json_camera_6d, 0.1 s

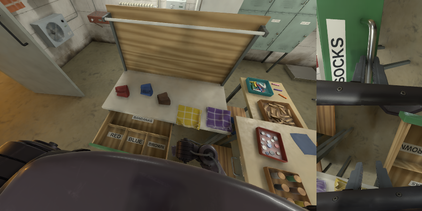R 137 251 596, 17 38 91, -98 15 12, 24. L -210 402 744, 20 -46 86, -10 87 49, 12. Base. Head 12 56. Camera 1535, 0 -56 -83
{"right": {"position": [0.137, 0.251, 0.596], "rotation": [0.087, 0.915, -0.395, -0.982, 0.146, 0.121], "gripper": 0.024}, "left": {"position": [-0.210, 0.402, 0.744], "rotation": [0.975, 0.183, -0.123, -0.101, 0.867, 0.489], "gripper": 0.012}, "base": [0.000, 0.000, 0.000], "head": [0.201, 0.978]}

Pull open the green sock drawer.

{"right": {"position": [0.137, 0.251, 0.595], "rotation": [0.087, 0.915, -0.393, -0.982, 0.145, 0.121], "gripper": 0.024}, "left": {"position": [-0.212, 0.411, 0.738], "rotation": [0.975, 0.188, -0.122, -0.108, 0.871, 0.479], "gripper": 0.000}, "base": [0.000, 0.000, 0.000], "head": [0.201, 0.977]}
